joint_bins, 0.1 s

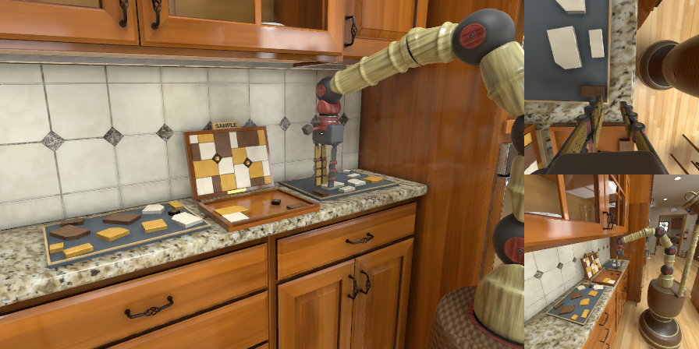R joints 12 0 25 84 1 70 96, 563 -108 74, 1 1 -100, -95 31 -1, 33. Torso joints 28. Base. Camera 39 847 351, 62 -75 -23, -77 -63 -2

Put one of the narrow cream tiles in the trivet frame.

136 129 128 127 128 127 119 70 128 128 128 128
